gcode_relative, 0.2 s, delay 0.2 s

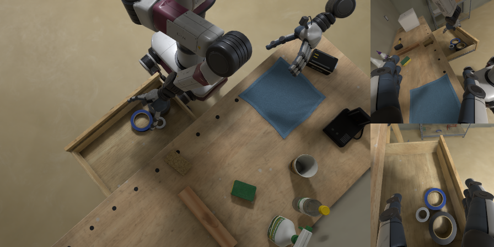R 221 -453 216, -19 -70 -69, -98 14 13, 126, tips 0 -76 145, 23 74 146, 0 74 147, -23 74 147. L 462 48 435, -5 -89 -46, -87 26 -42, 126, tips 0 76 145, 23 -74 147, 0 -74 147, -23 -74 147. Camera 554 -487 1306, -16 13 -98, 66 75 -1

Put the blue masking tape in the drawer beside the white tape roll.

M2
